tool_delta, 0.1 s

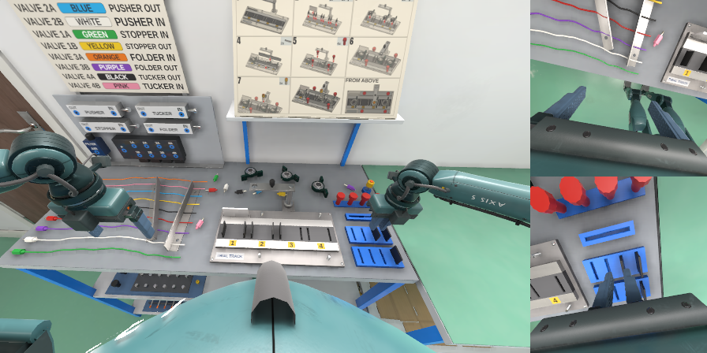R 339 499 300, 0 100 0, 100 0 -4, 19. L -317 377 213, 0 100 0, 100 0 -3, 110. Base. Head 2 44. Camera 564, 0 70 72, 100 0 0

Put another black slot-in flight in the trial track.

R500509504500500500500 L500500500500500500500
